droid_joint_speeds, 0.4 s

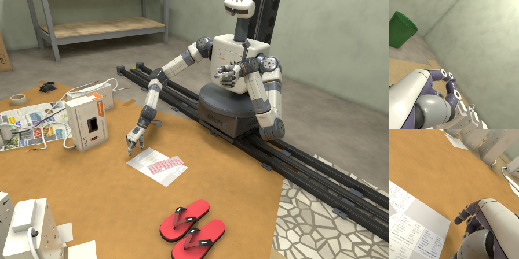R joints 46 34 -69 77 24 -44 51, 652 -182 49, 10 1 -100, 99 11 10, 55, tips 15 -3 125, 15 90 124, 6 44 74, -10 40 66, -21 39 60. L joints 43 31 -15 141 9 -89 118, 539 197 589, 81 -58 -7, -58 -81 -4, 0, tips 33 -78 95, 29 -110 122, 5 -40 64, -10 -38 59, -22 -38 55. Torso joints 16. Base. Camera 1329 776 962, -65 -53 -55, -67 74 7

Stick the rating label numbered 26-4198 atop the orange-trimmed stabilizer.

[0.02, -0.06, -0.03, -0.13, 0.11, 0.01, -0.09, 0.61, 0.000, 0.022, -0.018, 0.001, -0.023, -0.034, 0.000, 0.000, 0.000, 0.000, 0.000, 0.000, 0.000, 0.000, 0.000, 0.00, 0.00, 0.00, 0.00, 0.00, 0.00, 0.00, 1.00, 0.000, 0.000, 0.000, 0.000, 0.000, 0.000, 0.000, 0.000, 0.000, 0.000, 0.000, 0.000, 0.000, 0.000, 0.000, 0.000, 0.000, 0.000, 0.000]
